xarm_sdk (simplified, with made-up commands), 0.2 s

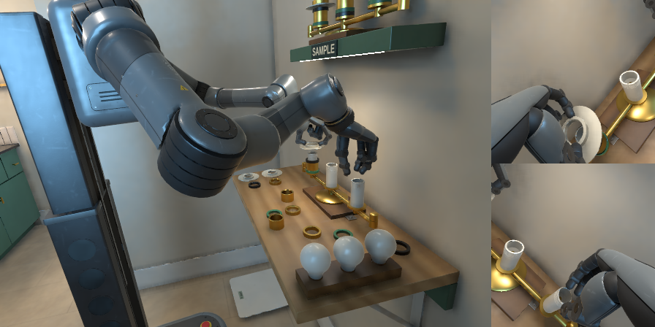R 562 -230 162, -1 0 -100, 100 5 -1, 21, tips 17 28 124, 25 66 125, 6 65 125, -13 40 67. L 606 39 151, -7 3 -100, -93 37 7, 23, tips 17 -19 108, 26 -73 109, 6 -44 64, -13 -42 56. Base. Camera 124 -769 421, 26 91 -33, 95 -31 -9
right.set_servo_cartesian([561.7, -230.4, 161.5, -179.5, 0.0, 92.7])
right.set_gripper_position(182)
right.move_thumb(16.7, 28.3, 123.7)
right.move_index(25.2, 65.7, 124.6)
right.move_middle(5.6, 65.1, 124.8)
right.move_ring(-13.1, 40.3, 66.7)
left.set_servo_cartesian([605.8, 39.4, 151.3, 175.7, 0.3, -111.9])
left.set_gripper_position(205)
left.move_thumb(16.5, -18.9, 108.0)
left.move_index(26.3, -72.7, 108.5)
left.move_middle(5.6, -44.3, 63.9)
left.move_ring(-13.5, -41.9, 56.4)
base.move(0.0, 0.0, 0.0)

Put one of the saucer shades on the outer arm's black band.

right.set_servo_cartesian([542.7, -229.0, 168.3, -179.5, 0.0, 95.2])
right.set_gripper_position(283)
right.move_thumb(16.7, 20.3, 123.7)
right.move_index(26.2, 73.7, 124.6)
right.move_middle(5.6, 73.1, 124.8)
right.move_ring(-13.1, 40.3, 66.8)
left.set_servo_cartesian([607.0, 39.4, 135.1, 175.7, 0.3, -111.9])
left.set_gripper_position(76)
left.move_thumb(17.5, -24.9, 106.7)
left.move_index(25.4, -67.0, 106.5)
left.move_middle(5.6, -44.3, 63.8)
left.move_ring(-13.3, -42.0, 56.3)
